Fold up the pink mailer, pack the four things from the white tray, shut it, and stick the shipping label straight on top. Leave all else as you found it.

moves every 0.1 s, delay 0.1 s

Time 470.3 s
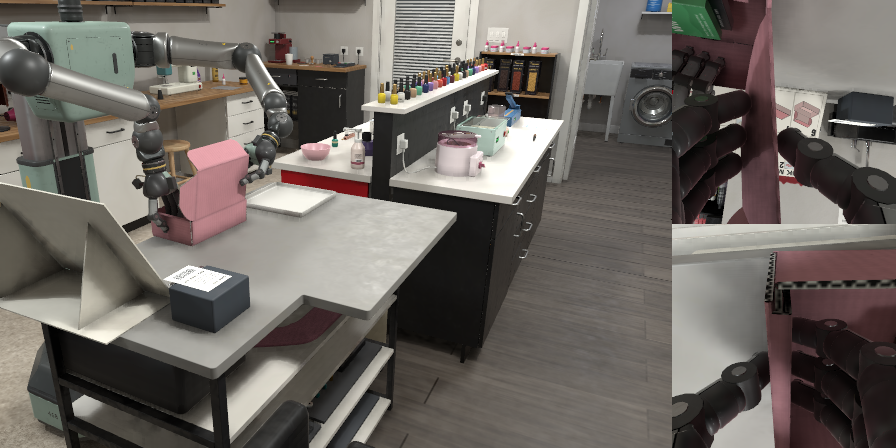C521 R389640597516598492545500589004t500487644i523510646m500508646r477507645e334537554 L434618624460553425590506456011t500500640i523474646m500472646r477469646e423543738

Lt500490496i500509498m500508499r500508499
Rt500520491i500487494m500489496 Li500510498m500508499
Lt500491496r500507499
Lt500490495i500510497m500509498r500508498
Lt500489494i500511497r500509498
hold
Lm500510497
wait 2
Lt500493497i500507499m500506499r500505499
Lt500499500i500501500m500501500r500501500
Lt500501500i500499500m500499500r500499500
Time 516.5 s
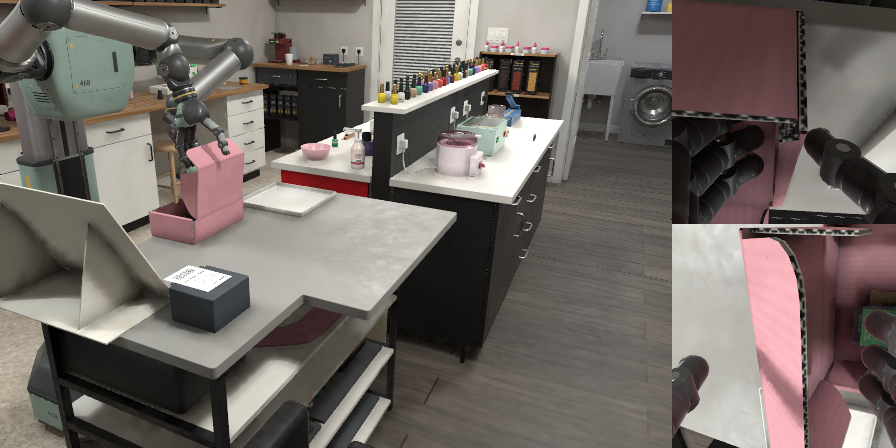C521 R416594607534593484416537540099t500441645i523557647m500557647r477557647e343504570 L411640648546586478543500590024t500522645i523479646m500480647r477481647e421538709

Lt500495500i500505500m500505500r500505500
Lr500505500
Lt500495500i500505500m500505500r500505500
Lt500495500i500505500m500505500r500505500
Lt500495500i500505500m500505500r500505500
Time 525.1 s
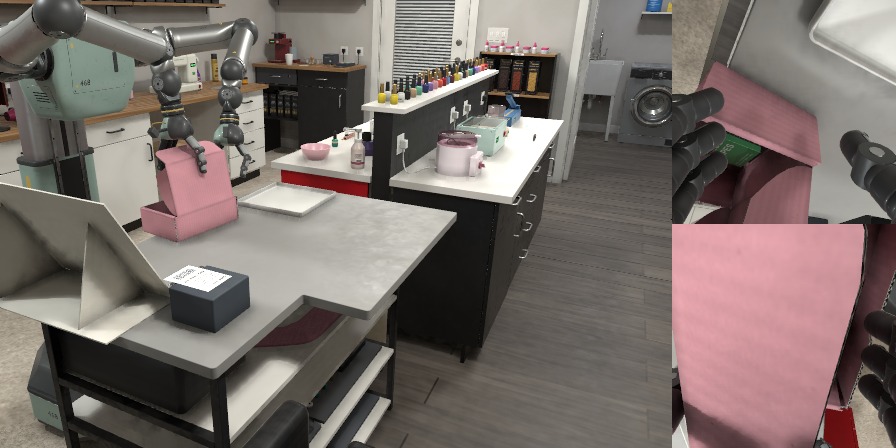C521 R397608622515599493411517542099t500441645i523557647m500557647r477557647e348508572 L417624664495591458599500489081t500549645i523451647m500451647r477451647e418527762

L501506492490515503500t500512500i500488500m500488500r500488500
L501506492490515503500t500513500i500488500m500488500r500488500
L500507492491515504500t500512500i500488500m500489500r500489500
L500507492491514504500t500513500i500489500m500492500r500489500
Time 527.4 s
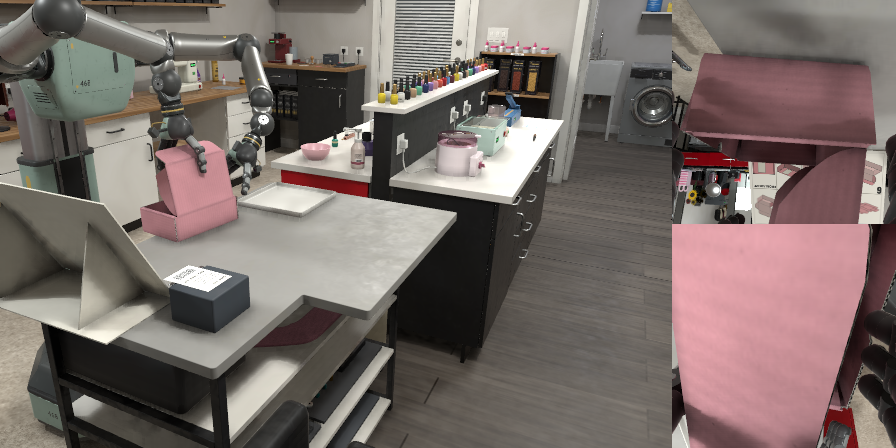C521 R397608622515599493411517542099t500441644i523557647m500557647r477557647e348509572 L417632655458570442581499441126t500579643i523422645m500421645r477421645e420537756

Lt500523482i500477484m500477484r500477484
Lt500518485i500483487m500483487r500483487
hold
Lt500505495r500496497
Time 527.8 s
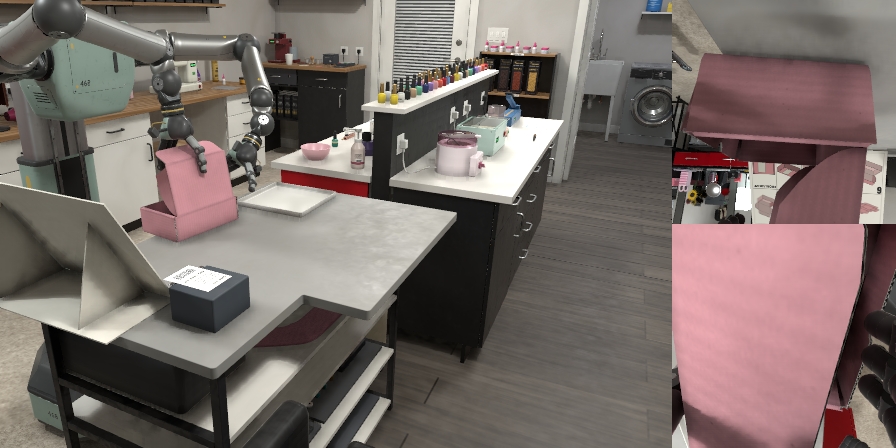C521 R397608622515599493411517542099t500440645i523557647m500557647r477557647e348509572 L417632655458570442581499441126t500601627i523400630m500399630r477399630e420537756

hold
Rt500501501 L498501499m500499499
L494506493
L490511486
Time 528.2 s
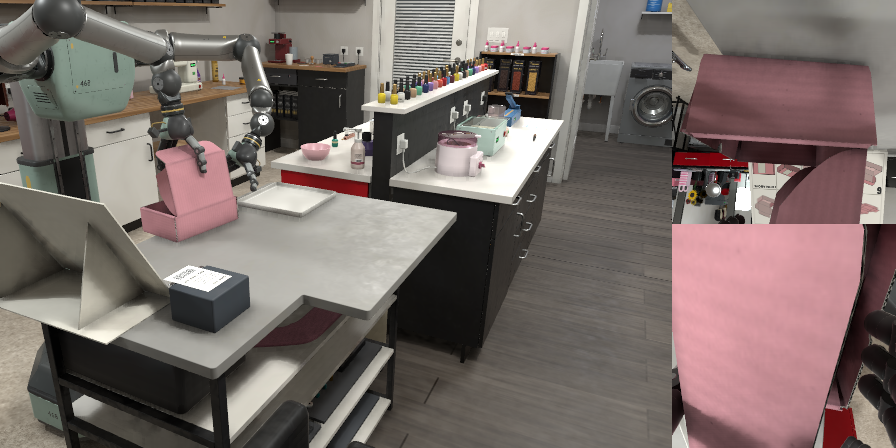C521 R397608623515599493411517542100t500440645i523557647m500557647r477557647e348509572 L416633654459570442581499441126t500602625i523400630m500399629r477398629e420538755

L488514483500501500500
L488515484
L490513486
L490511488
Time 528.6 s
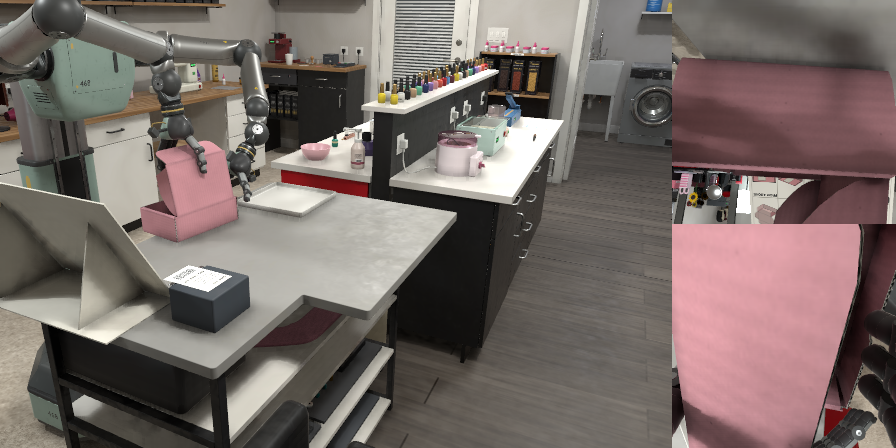C521 R397608622515599493411517542099t500440645i523557647m500557647r477557647e348508572 L412639647458570443580500440126t500602625i523400630m500399629r477398629e422542749

Rt500502500 L491510490
L493508492
L496504496
L498501499
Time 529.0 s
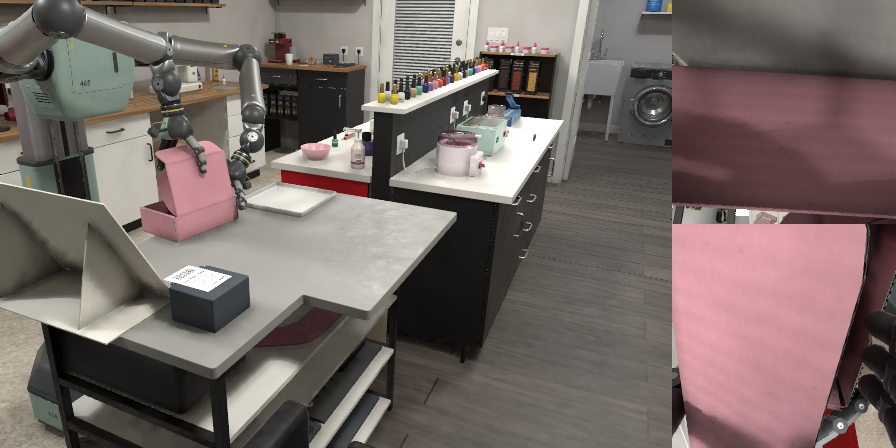C521 R397608622515599493411517542098t500441645i523557647m500557647r477557647e348508572 L409643644458570443580500440126t500602625i523400630m500399629r477398629e422545746

Lm500498499
Rt500500499
Lm500499499
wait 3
L499499501
hold
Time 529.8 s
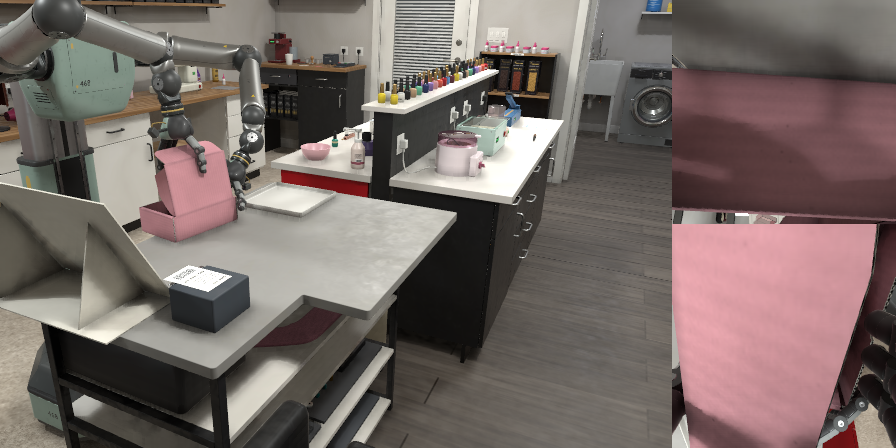C521 R397608622515599493411516542099t500441644i523557647m500557647r477557647e348509572 L409643644458570443580500440126t500602625i523400630m500398629r477398629e422545746

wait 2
Rt500500501 Lt500497503i500504502m500504502r500504502
Lt500495505i500506504m500506504r500506504
Li500506503m500506503
Lt500498502i500506503m500499500r500499500
Lt500501499i500505503m500498499r500499500
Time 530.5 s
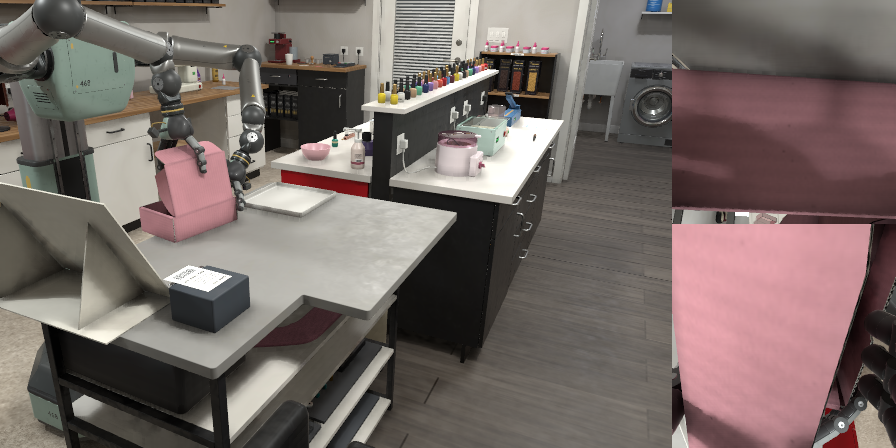C521 R397608622515599493411517542099t500441645i523557647m500557647r477557647e348509572 L409643644458570443580500440126t500599628i523406634m500405633r477402632e422545746

Li500505504
Li500505504r500499499
Li500505504
Lt500501499i500506504r500499499
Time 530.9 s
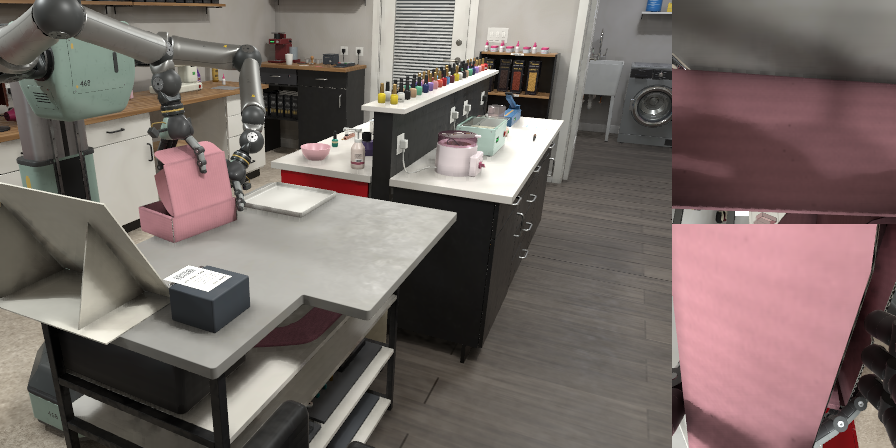C521 R397608622515599493411517542099t500441645i523557647m500557647r477557647e348509572 L409643644458570443580500440126t500600627i523412638m500402631r477400630e422545746

Rt500501500 Li500505504r500499499
Li500505503
Li500505504
Lt500499501i500502501r500500501
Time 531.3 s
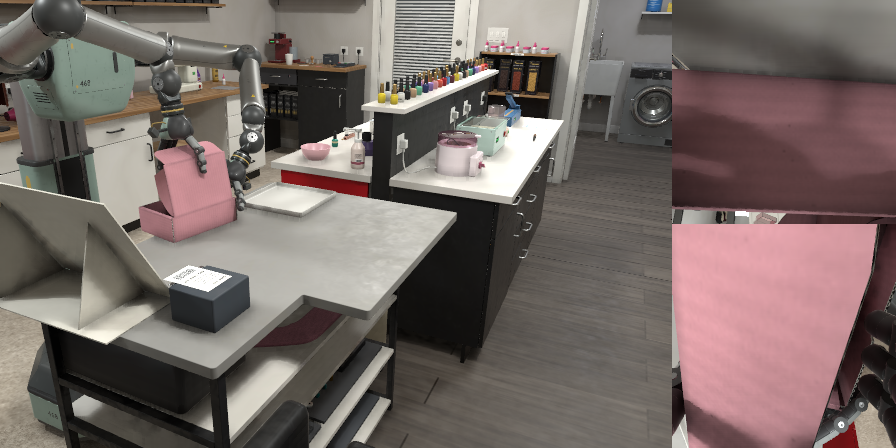C521 R397608622515599493411517542099t500441645i523557647m500557647r477557647e348509572 L409643644458570443580500440126t500600627i523417642m500402632r477399630e422545746

Lt500496503i500504502m500502501r500502502
Lt500493505i500506502m500503502r500504503
Lt500492506i500507503m500504503r500505504
R500499500500499500500t500500499 L500499499500499500500r500503502
R504499500500497500500 L500499499500497500500t500495504i500505502m500503502r500503502
R507499500500495500500 L501499499500496500500t500495503i500505502m500503502r500504502
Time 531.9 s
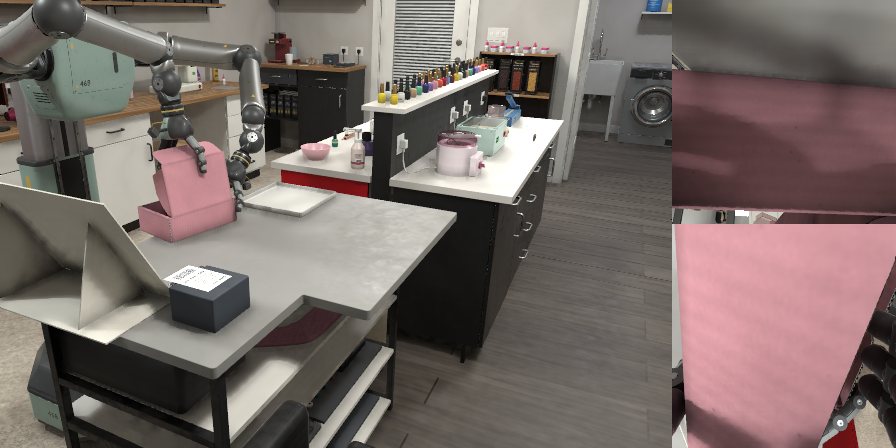C521 R397608622515599493410516541099t500441645i523557647m500557647r477557647e348509573 L410643644458570442581500441126t500593632i523422644m500406634r477403633e422545746

R507500500500495500500 L501500499500495500500t500496503i500504502m500503502
R507500500500495500500 L501500499500495500500t500496502i500504502m500503501r500503501
R508499500500495500500t500500501 L501499499500495500500t500495504i500505503m500505502r500504502
R508499500500495499500 L501499498500495500500t500494504i500506503m500506502r500505502
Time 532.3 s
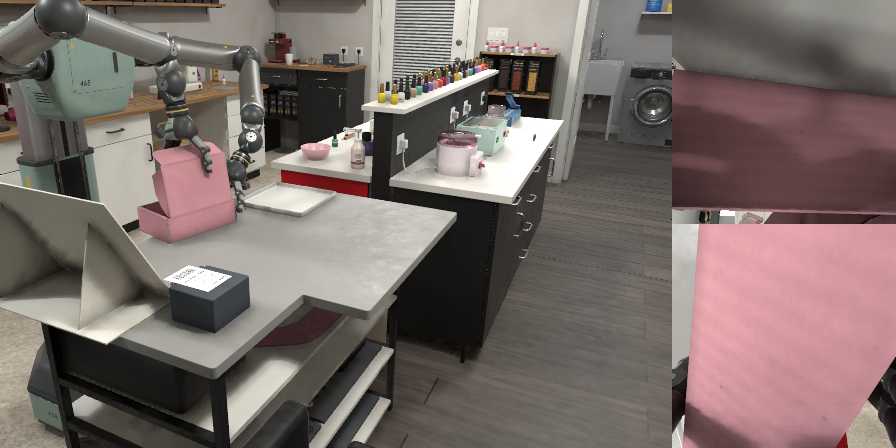C521 R401608622515599494407516533099t500441644i523557647m500557647r477557647e349509574 L411643643463570439585500448126t500588636i523425646m500410636r477408636e421546748

R508499500500495499500 L501499498500495500500t500494504i500506503m500505503r500505502
R508499499500495500500 L501499499500495500500t500495503i500506502m500504502r500505502
R507499500500495500500 L501499499500495499500t500496503m500503502r500503502
R507500500500495500500 L501499499500495499500t500497502i500504501r500502502
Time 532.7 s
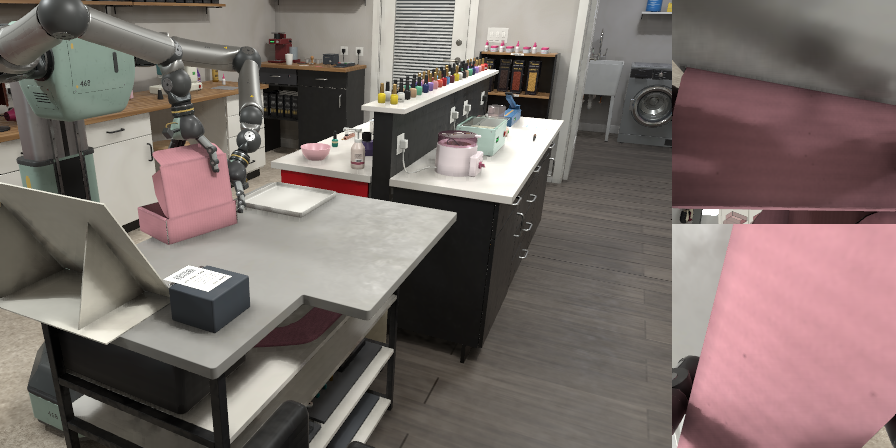C521 R405608622516599496405516526099t500441645i523557647m500557647r477557647e350509575 L412643643468571437589500454126t500583639i523431648m500415639r477414638e421547750

R507500500500495500500 L501499499500494500500t500497502m500502502r500502502
R506499500500496500500 L501500499500495500500t500496502i500504500m500503502r500503502e500500500
R503499500 Lt500496502i500504500m500503502r500503502
R500499500501499499500 L499499499t500496502i500504500m500504502r500504502
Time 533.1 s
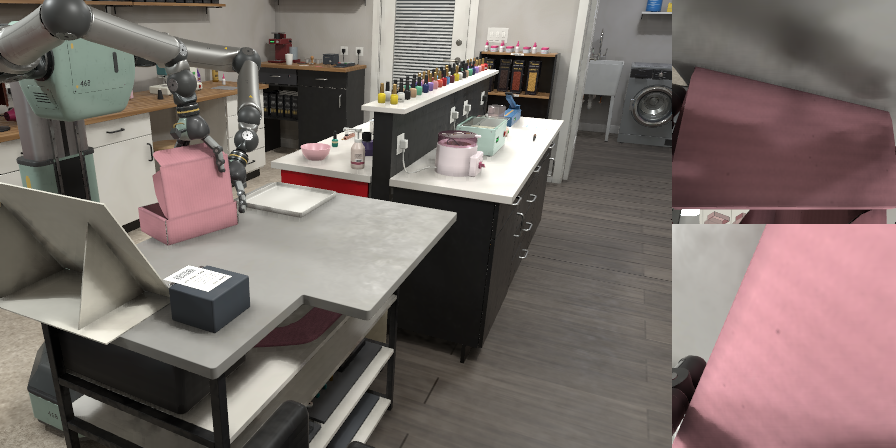C521 R408608623516599496403516520099t500441645i523557647m500557647r477557647e350509576 L413643643472571435592500460126t500579642i523434648m500418641r477416640e421547751

Lt500496502i500504500m500504502
Lt500496502i500505500m500504502r500504502
Lt500496502m500504502r500504502
Lt500495503i500505500m500504503r500504503
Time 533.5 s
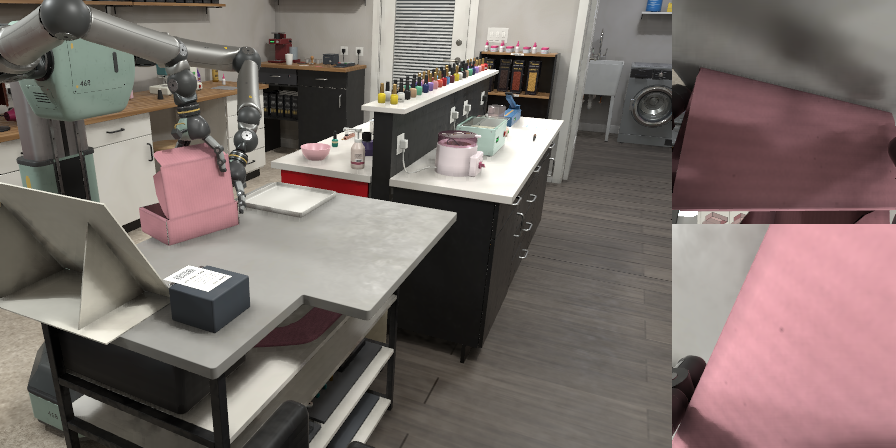C521 R408608623516599497403516520100t500440645i523557647m500557647r477557647e350509575 L413643642472571435592500460126t500575644i523437648m500422643r477420642e421547751

Lt500492504i500508500m500507504r500507504
Rt500501500 Lt500490505i500510500m500509505r500509505
Rt500501500 Lt500491504
R498500500t500502500 Lt500492503i500508500m500507503r500507504
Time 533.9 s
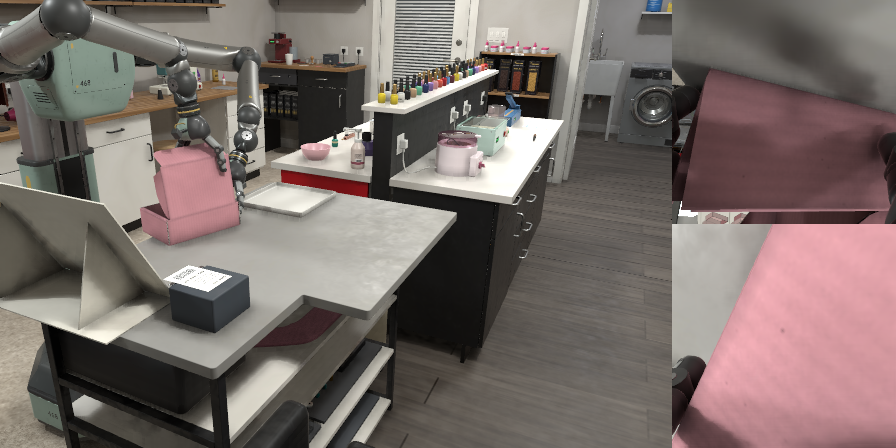C521 R408608623516599497403517520100t500440645i523557647m500557647r477557647e350509575 L412643642472571435592500460122t500569647i523443648m500429647r477427646e421547751

Rt500502500 Lm500504501
hold
R498499500t500503500 Lr500504501
R498498500 Lt500497500
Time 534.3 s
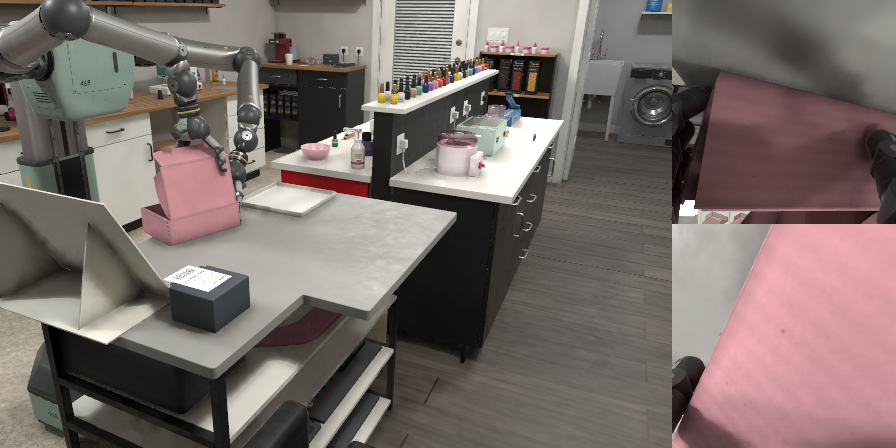C521 R408608623516599497404517521101t500439645i523557647m500557647r477557647e350509575 L413643642472571435592500460112t500564649i523447647m500434649r477430648e421547751

R499491498t500504500 Lt500501499i500499500m500498499r500501500
R500482496500500500500 Lt500509497i500492500m500493498r500497499
R500474494500502500500t500504500 Lt500515494i500478498m500489496r500493497
R500470494499506499500 Lt500514494i500481498m500490496r500493496
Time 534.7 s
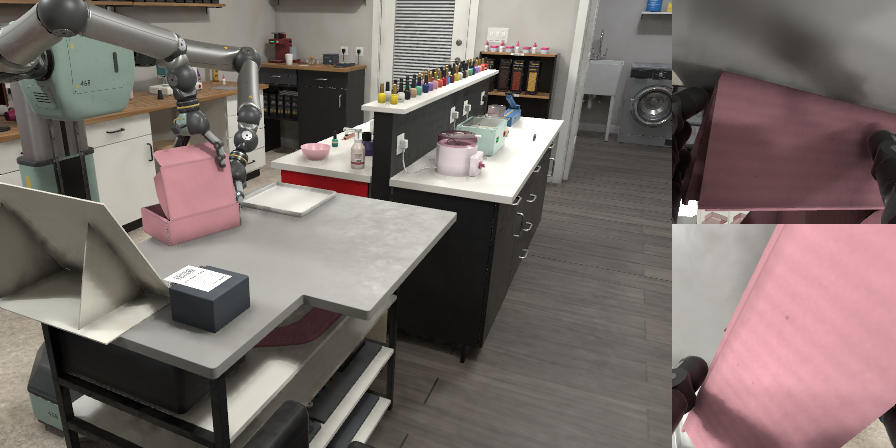C521 R408601621516599497404516522098t500442645i523557647m500557647r477557647e348506574 L413643642472571435592500460124t500570647i523439648m500429647r477428647e421547751

R499468494499511498500t500499500e493479505 Li500487498
R498467495499515498500e491471510 Li500492498
R500470493499516498500e493475510 Lr500498500
R502478490499517499500e495481510 Lr500499500
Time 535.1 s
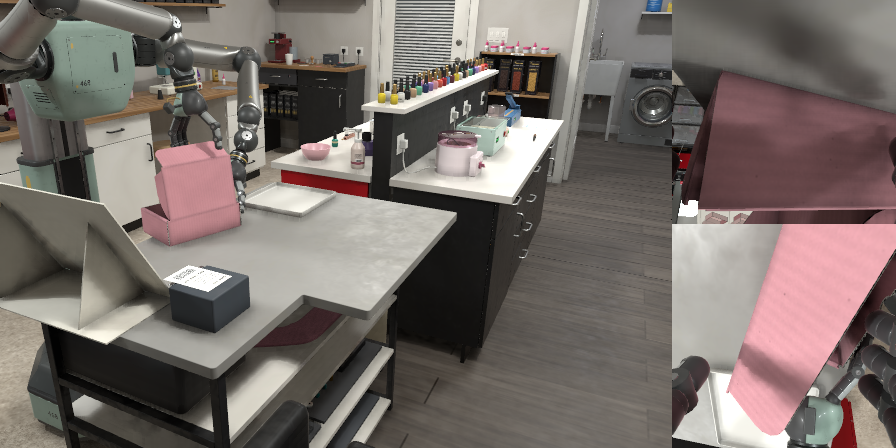C521 R409588619518598492410520540098t500442645i523557647m500557647r477557647e344495577 L413643642472571435592500460126t500578643i523423645m500423644r477423644e421547751

R505485487499517498500e497484511 Lt500501500
R506489486498516498500e499490509
R507490486498517498500e501495507
R506491486499516498500e502494508
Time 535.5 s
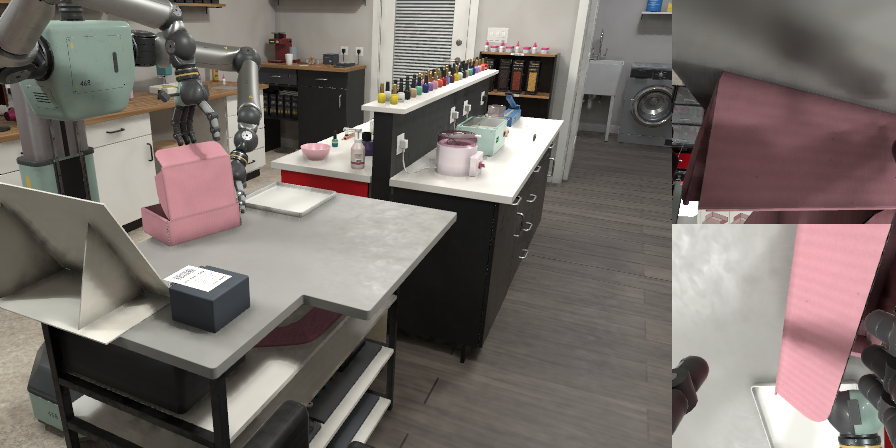C521 R411583613517597486424523561098t500441645i523557647m500557647r477557647e343490581 L413643642472571435592500460126t500579643i523422645m500422644r477422644e421547751

R511494483499511499500e501492509
R516498480499506499500e504497508
R512501486
R504501495
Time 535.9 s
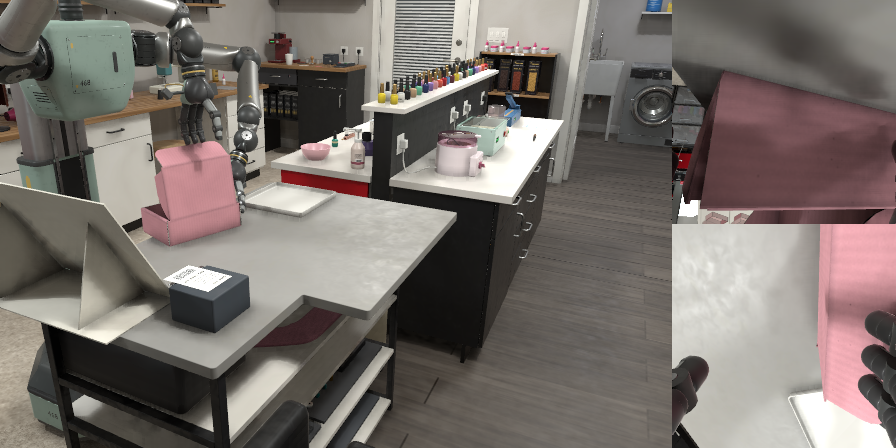C521 R417581606517597483432524569098t500441645i523557647m500557647r477557647e344488583 L413643642472571435592500460126t500579643i523422645m500422644r477422644e421547751

hold
hold
hold
hold
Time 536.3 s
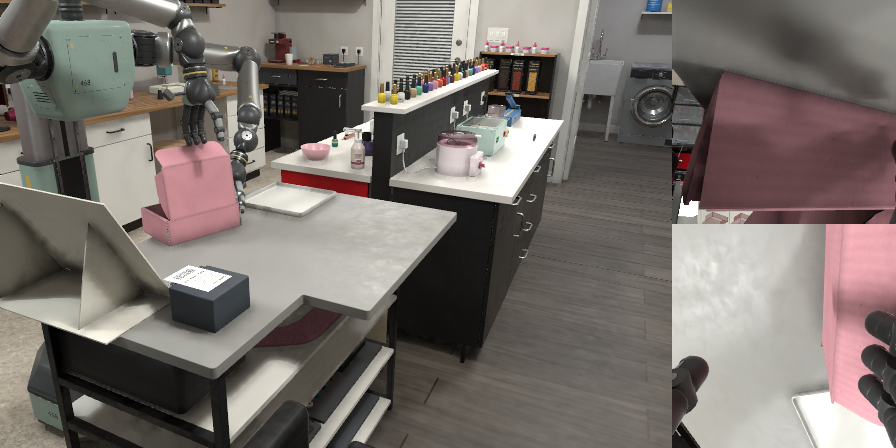C521 R417582606517597483432524569098t500441645i523557647m500557647r477557647e344488583 L413643642472571435592500460126t500579643i523422645m500422644r477422644e421547751

R497502501t500503500i500498500m500498500r500498500
R495504503t500506500i500494500m500495500r500494500
R494505504t500510500i500491500m500491500r500491500
R493505504t500510500i500489500m500489500r500489500
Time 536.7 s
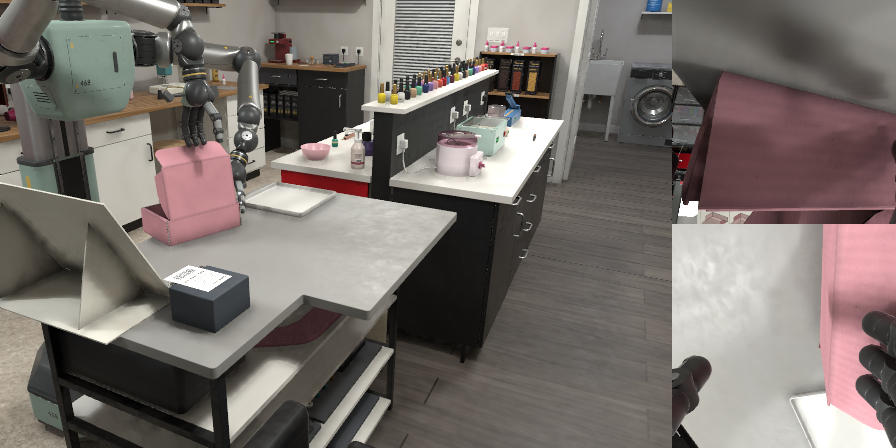C521 R416584607517597483432524569086t500447645i523551647m500552647r477551647e344489583 L413643642472571435592500460126t500579643i523422645m500422644r477422644e421547751

R493506504t500508500i500488500m500489500r500489500
R494505504t500506500i500495500m500496500r500495500
R494505504t500505500i500495500m500496500r500495500 L499499500
R494506504501500500500t500496500i500499500m500499500r500499500
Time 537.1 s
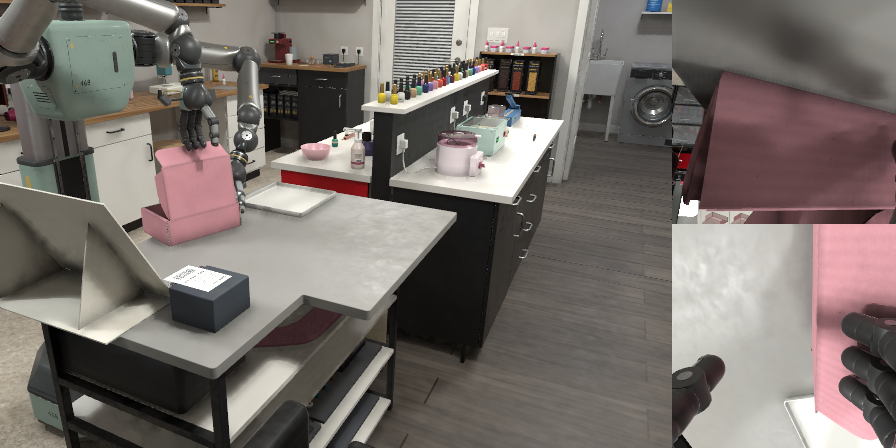C521 R414586609517597482432524569074t500453645i523543647m500545647r477544647e344490582 L413643642472571435592500460126t500579643i523422645m500422644r477422644e421547751

R493507505t500504501i500494500m500494500r500494500
R492507506501500501500t500499500i500498500m500498500r500498500
R491508507502500502500t500504500i500499500m500498500r500499500
R490509508502500502500i500499500m500499500r500499500
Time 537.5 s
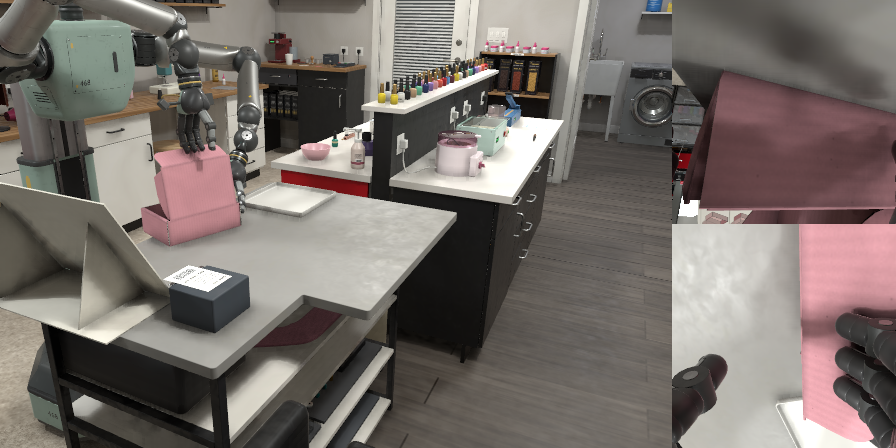C521 R411589611515598485431522569069t500454645i523540647m500540647r477540647e345492581 L413643642472571435592500460126t500579643i523422645m500422644r477422644e421547751

R488510509502500502500t500510499i500496499m500495499r500496499
R487512511502500502500t500515498i500493499m500493499r500493499
R486514511503500503500t500501500i500502500m500502500r500503500
R487515511503500503500m500506501r500506501
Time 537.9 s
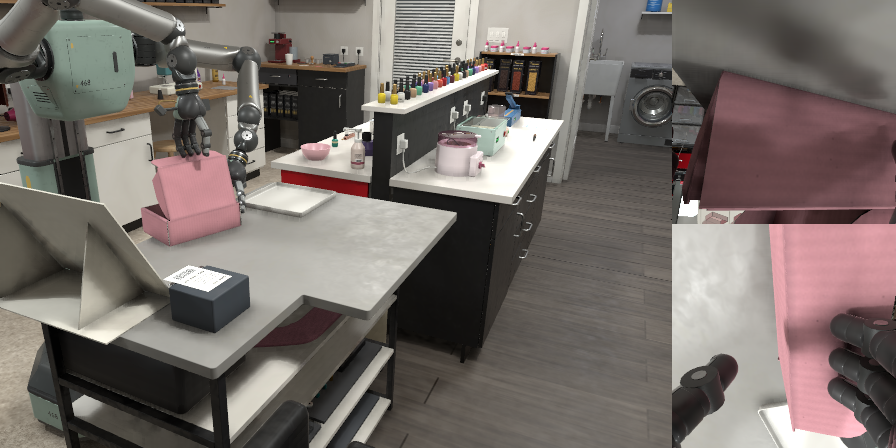C521 R406595616512599488430517570054t500464644i523536646m500535646r477535646e346494580 L413643642472571435592500460126t500579643i523422645m500422644r477422644e421547751

R488515510503500503500i500507501m500508501r500508501
R488515510503500503500i500505500m500506500r500506500e505508501
R488515510503500502500i500501500r500505500
R489516509502500502500m500503500r500502500
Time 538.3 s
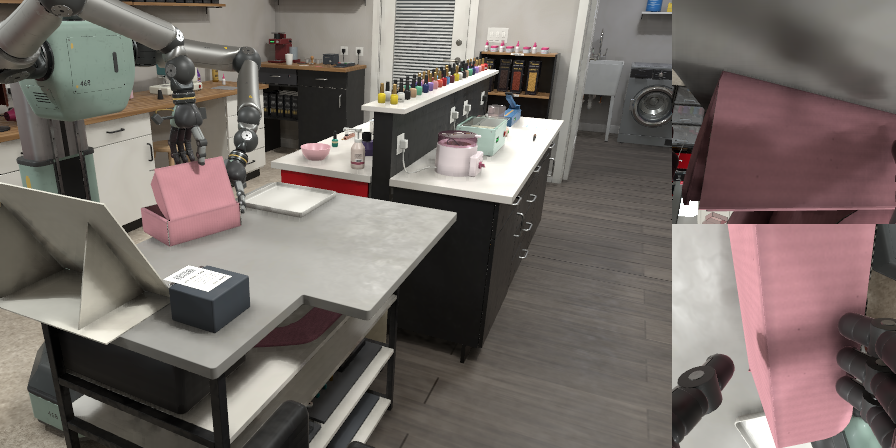C521 R402601621508599492430511571067t500458645i523542646m500543646r477543647e348498580 L413643642472571435592500460126t500579643i523422645m500422644r477422644e421547751

R490518509503500503500m500499500r500499500
R490518508503500503500m500498500r500497500
R490518507504500503500
R491517506504500503500
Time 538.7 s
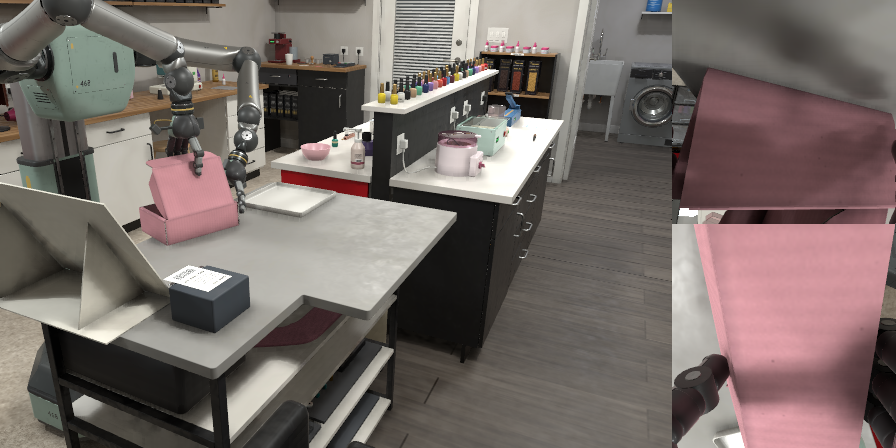C521 R398609624504600497430505571069t500456645i523541646m500542646r477542647e350503579 L413643642472571435592500460126t500579643i523422645m500422644r477422644e421547751

R494511504t500502500m500499500 Lr500501501
R497504502501500501500t500502500
Rt500507500i500497500m500498500r500498500
Rt500511500i500495500m500496500r500496500 Lr500502501
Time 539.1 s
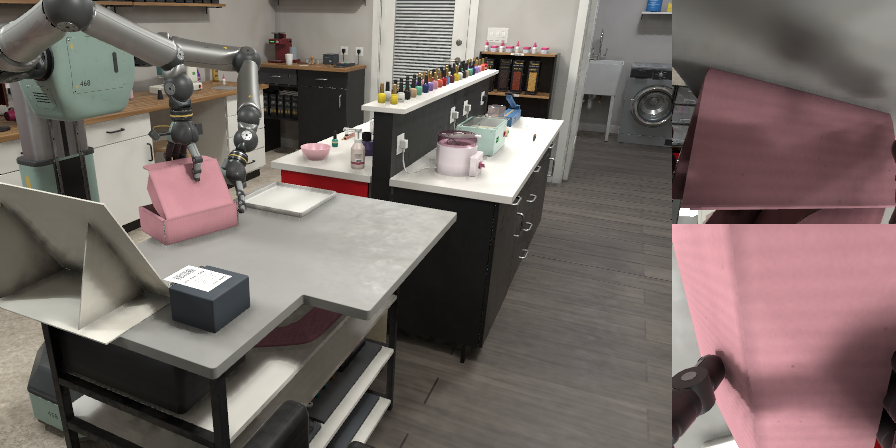C521 R397611626502600498430503571071t500453645i523543646m500542646r477541647e351505579 L413643643472571435592500460126t500579643i523422645m500422644r477421644e421547751

Rt500510500
R497501501t500503500i500499500m500499500r500499500
R495500503t500499500i500501500m500501500r500502500
R494500504501501502500t500499500i500502500m500502500 Lr500503501
R494499504501502501500t500499500i500502500m500503500r500503500
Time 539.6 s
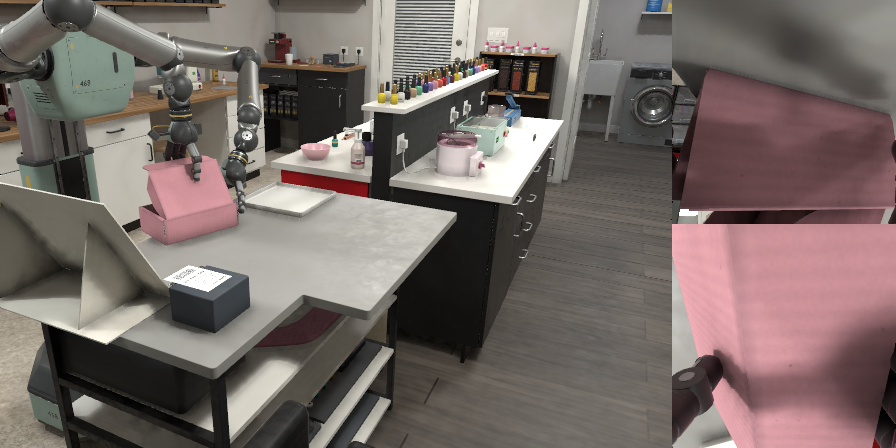C521 R396612626502600498430503572073t500451644i523543646m500542646r477541647e351505579 L413643642472571435592500460126t500579643i523422645m500422644r477421644e421547751

R493499505501502501500i500502500m500503500r500503500
R493499506502501502500t500499500i500504500m500504500r500504500
R492502508504500503500t500496500i500508500m500508500r500509500
R491505509505500504500t500492500i500510500m500511500r500511500
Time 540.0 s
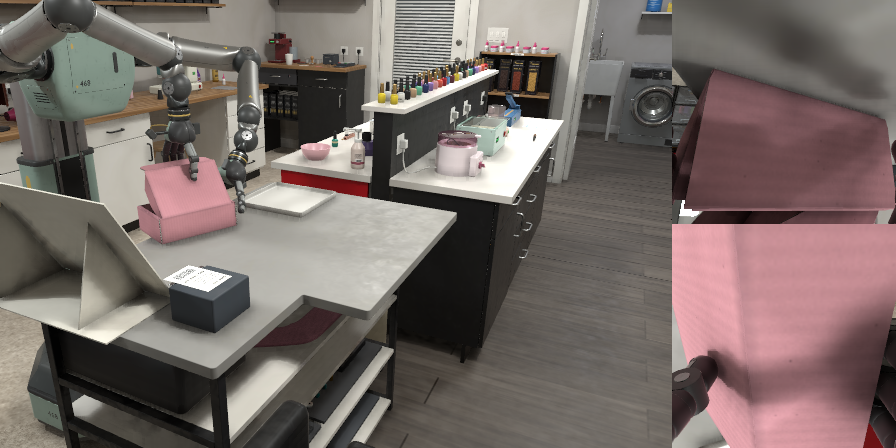C521 R393612629499600501432499573082t500447644i523547646m500546646r477546647e351506578 L413643643472571435592500460126t500579643i523422645m500422644r477422644e421547751

R490508509505500505500t500491500i500511500m500511500r500512500
R491508509505500505500t500491500m500508500
R493505505504500503500i500504500
R497502501 Lr500503502
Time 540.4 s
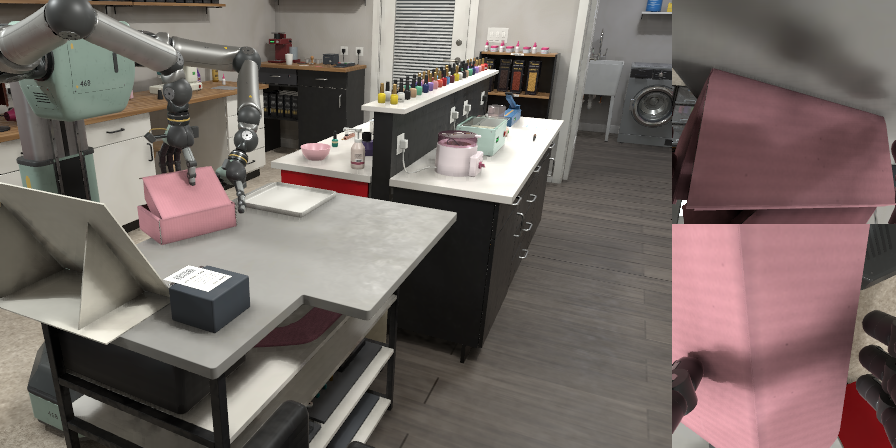C521 R390615633493600507432490573103t500436644i523557647m500557647r477557647e352510577 L413643643472571435592500460126t500579643i523422645m500422644r477422644e421547751

hold
Rt500499501
R500500499501500501500t500504501i500498500m500498500r500499500
R505496496506503505500i500495500m500495500r500495500e499502498
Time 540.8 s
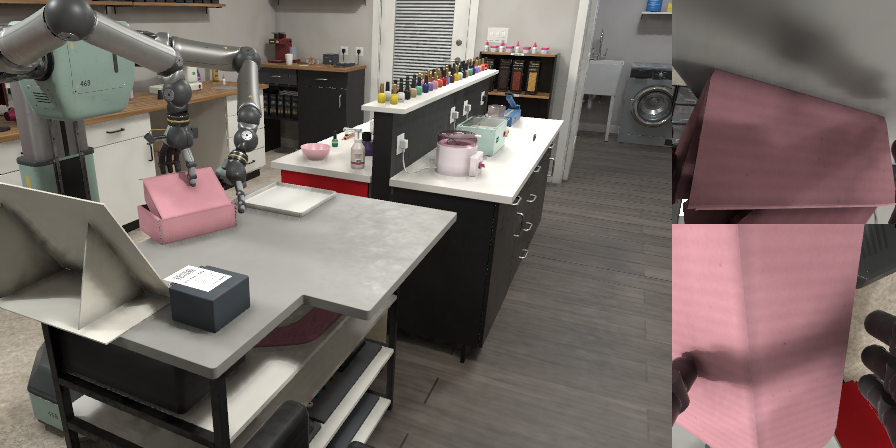C521 R390615633493599508432489573105t500434644i523557647m500557647r477557647e352510577 L413643643472571435592500460126t500579643i523422645m500422644r477422645e421547751

R509492493510506509500i500491500m500491500r500492500 Lr500503501
R509493493509504508500i500489500m500489500r500489500
R506497494506502505500t500505501i500499500m500499500r500499500
R503500495503501503500t500514501i500497500m500497500r500497500
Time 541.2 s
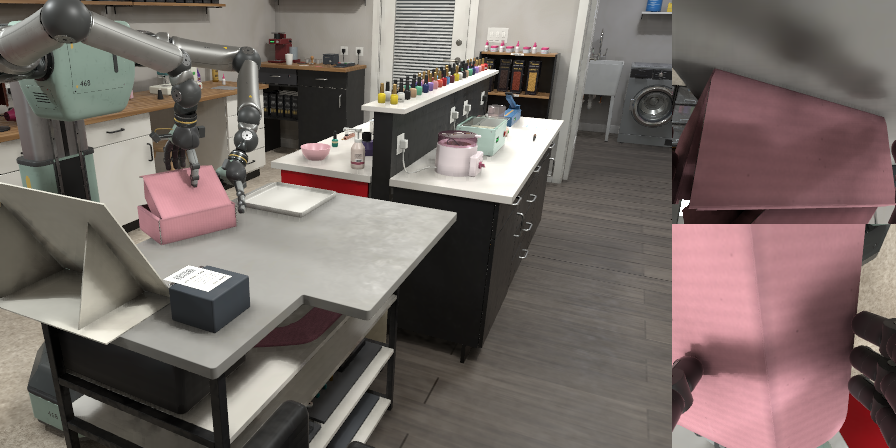C521 R394612630484597520439474575092t500438645i523548647m500548647r477548647e351511574 L413643642472571435592500460126t500579643i523422645m500422644r477422645e421547751

R501501496501500501500t500524500i500493500m500493500r500493500
R500501498t500529499i500488500m500488500r500488500
R499501499498500498500t500526498i500487500m500487500r500487500
R498502501495500495500t500519497i500489499m500489499r500489499
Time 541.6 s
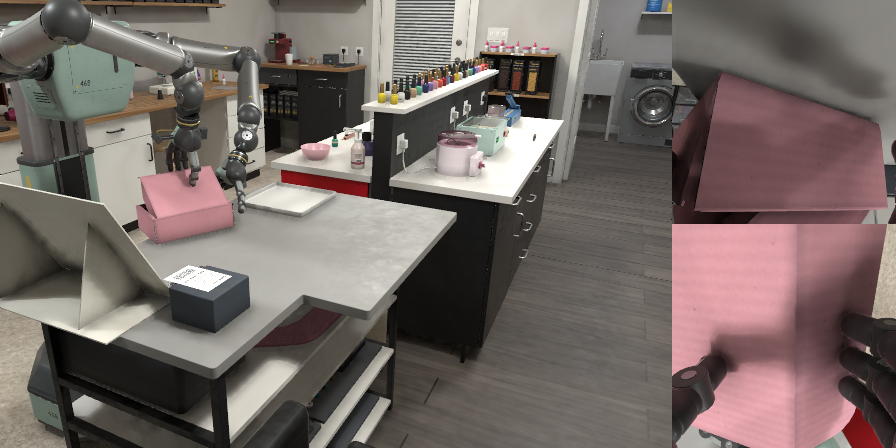C521 R395613629485597519439476575056t500464645i523538647m500538647r477538647e351512574 L413643642472571435592500460126t500579643i523422645m500422644r477423645e421547751

R497502502492500492500t500514497i500488498m500488498r500488498
R496502502490500491500t500507499i500490499m500491499r500491499 Lr500502500
R497503501489500491500t500499500i500495500m500496500r500497500
R498502501489500491500t500494502i500499501m500500501r500501501
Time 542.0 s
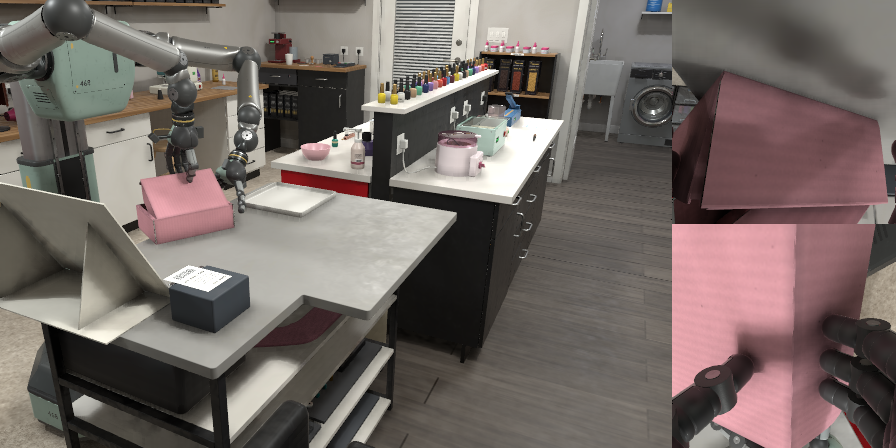C521 R394614630497600504437495577041t500471643i523531646m500529646r477529646e352509577 L413643642472571435592500460126t500579643i523422645m500422644r477424645e421547751

R499501500490500492500m500502501 Lr500499500
R499500500494499495500i500501501m500503501r500503501 Lr500498500
Rt500495500i500504500m500505500r500505500
R499500499500500499500t500493500i500509500m500508500r500508500
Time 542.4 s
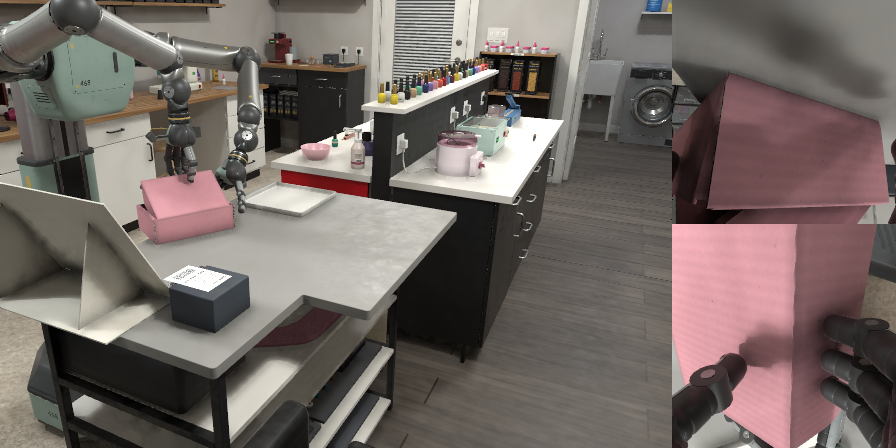C521 R394614630503600496436505577050t500465645i523534647m500533647r477533646e353507581 L413643642472571435592500460126t500579643i523422645m500422644r477423645e421547751

Rt500490500i500513500m500511500r500511500
R498500500t500491500i500514500m500509500r500509500
Rt500493500i500511499m500507500
Ri500505500m500504500r500503500
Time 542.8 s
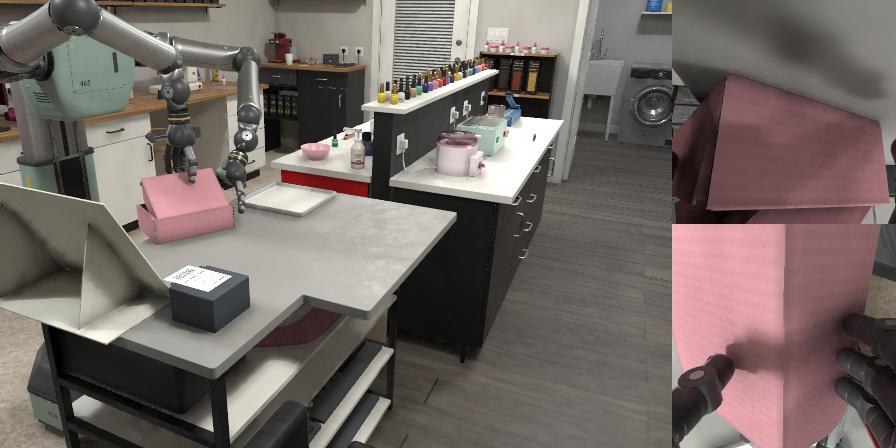C521 R394614630503600496436505577068t500457645i523547646m500543646r477542647e353507581 L413643642472571435592500460126t500579643i523422645m500422644r477423645e421547751

Ri500498500m500503500
Ri500495500
L499497501t500498501i500502501r500503501
L501488510t500494502i500506502m500504502r500506502
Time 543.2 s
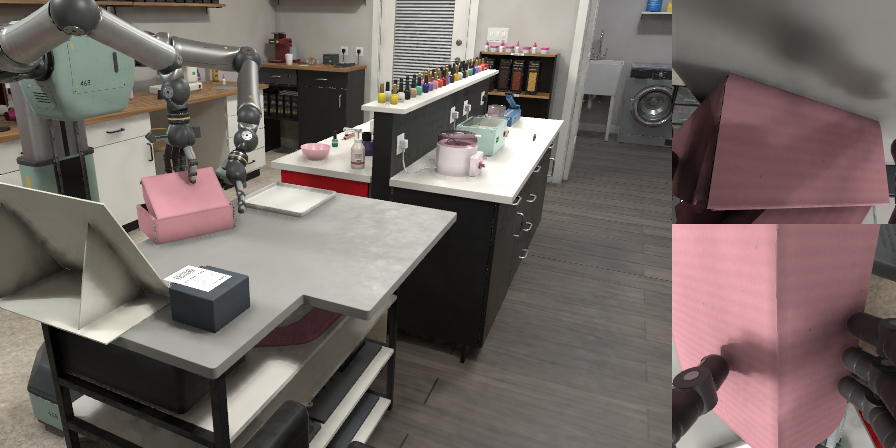C521 R394614630503600497436505577073t500455645i523546646m500545646r477543647e353507580 L413642643472571435592500460126t500579643i523423645m500422644r477424645e421547751

Ri500497500m500499500 L504478519t500491502i500509502m500507502r500509502
Ri500497501 L505473523t500489501i500511501m500510502r500510501
Ri500497501 L506473522500501500500i500510500m500510501r500511500
Ri500497501m500499500 L507480511501505497500t500494500i500510500m500510500r500511500
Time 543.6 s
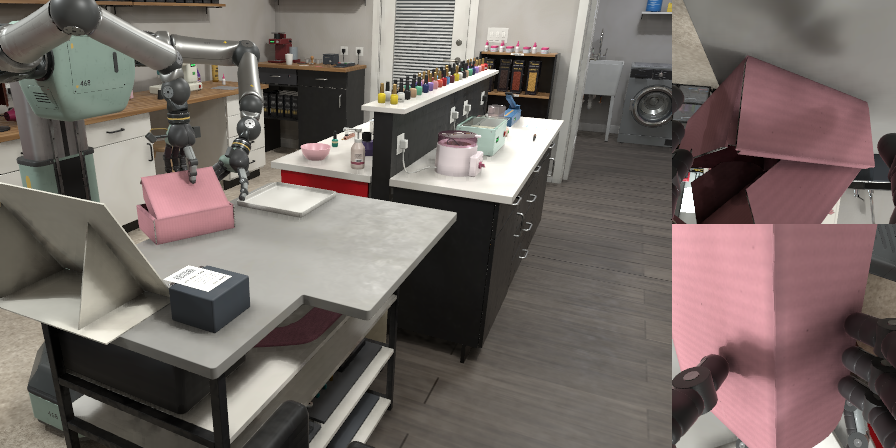C521 R394614630503600496436505577072t500455645i523544647m500544646r477543647e353507580 L416632652472571435591499459116t500567645i523436647m500434647r477437647e418541762

Ri500497500 L508487500502510493500t500494500i500510500m500510500r500511500
L508493492503513491500t500493500i500511500m500510500r500511500
L509496489504515490500t500492500i500512500m500511500r500511500
L510496488504516489500t500492500i500505500m500511500r500504500
